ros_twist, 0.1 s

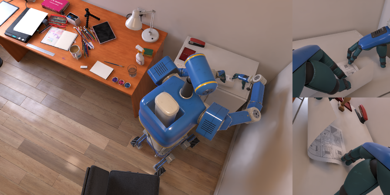R 650 -100 813, 1 2 -100, 10 99 2, 96, tips 15 -12 123, 21 106 124, 4 107 126. L 527 -26 888, 21 -58 -79, -91 -41 7, 0, tips 15 -39 125, 16 -53 126, 6 -45 63. Base. Camera -474 -287 2389, 25 33 -91, 78 -63 -1

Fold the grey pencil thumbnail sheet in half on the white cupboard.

right_twist: {linear: {x: 0.000, y: 0.000, z: 0.000}, angular: {x: 0.00, y: 0.00, z: 0.00}}
right_gripper: {position: 0.096}
right_thumb: {thumb_x: 0.000, thumb_y: 0.000, thumb_z: 0.000}
right_index: {index_x: 0.000, index_y: 0.000, index_z: 0.000}
right_middle: {middle_x: 0.000, middle_y: 0.000, middle_z: 0.000}
left_twist: {linear: {x: 0.083, y: 0.034, z: 0.003}, angular: {x: -0.29, y: 0.64, z: 0.00}}
left_gripper: {position: 0.000}
left_thumb: {thumb_x: 0.000, thumb_y: 0.000, thumb_z: 0.000}
left_index: {index_x: 0.000, index_y: 0.000, index_z: 0.000}
left_middle: {middle_x: 0.000, middle_y: 0.000, middle_z: 0.000}
cmd_vel: {linear: {x: 0.000, y: 0.000}, angular: {z: 0.00}}
